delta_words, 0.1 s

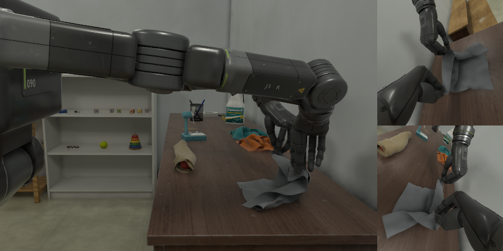R 256 219 673, 0 100 -1, 23 0 97, 0, tips 16 39 124, 22 54 126, 4 53 125, -12 48 121, -27 50 109. L 252 219 823, 5 100 3, -57 0 82, 0, tips 9 -42 124, 18 -48 125, 3 -49 126, -12 -47 122, -28 -49 109. Base. Camera 1108, 0 18 98, 100 -1 0

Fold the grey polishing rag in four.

R right 0t502519493i498488495m500495498r500500500l500500500 L right 0t508480492i501511495m501507496r500499500l500499500 B500500500
